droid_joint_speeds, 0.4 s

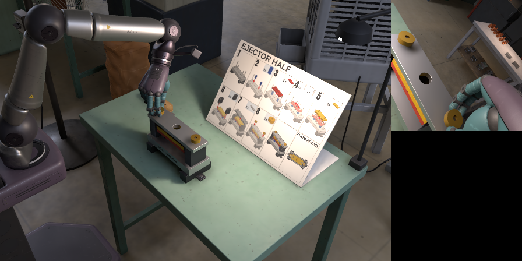R joints 29 26 16 81 -32 103 139, 423 -219 145, -2 -1 -100, -88 -47 3, 20, tips 12 28 123, 22 63 125, 5 62 125, -10 43 56, -22 42 51. Torso joints 556. Base. Camera -164 -1069 918, 50 58 -64, 76 -65 0

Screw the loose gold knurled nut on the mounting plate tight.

[-0.02, 0.15, -0.12, -0.22, 0.26, 0.24, 0.41, 0.95, 0.000, 0.000, 0.000, 0.000, 0.000, 0.000, 0.000, 0.000, 0.000, 0.000, 0.000, 0.000, 0.000, 0.000, 0.000, 0.000, 0.000, 0.000, 0.000]
